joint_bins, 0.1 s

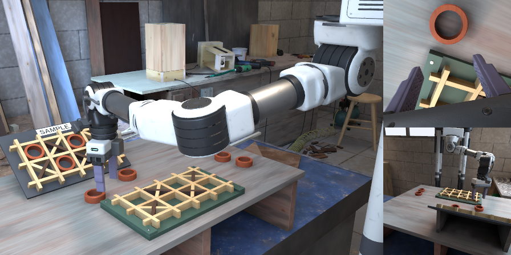R joints -67 78 91 92 101 89 -43, 749 190 67, -1 0 -100, 31 -95 0, 68. Torso joints 657. Base. Camera 91 888 515, 48 -82 -31, -86 -51 1

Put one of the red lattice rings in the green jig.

134 127 128 117 128 125 136 157 128 128 128 128
